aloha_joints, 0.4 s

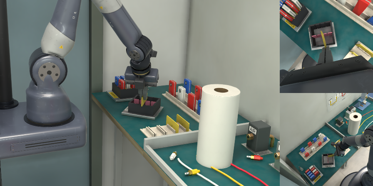R joints 8 25 120 47 32 77, 411 37 94, 26 35 -90, 81 -58 0, 1. Torso joints 468. Base. Camera -234 -1405 677, 38 86 -34, 92 -39 3
[0.143, 0.434, 2.089, 0.826, 0.554, 1.346, 0.01, 0.468, 0.000, 0.000, 0.000]

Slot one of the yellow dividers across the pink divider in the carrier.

[-0.079, 0.421, 2.118, 0.910, 0.398, 1.566, 0.00, 0.468, 0.000, 0.000, 0.000]
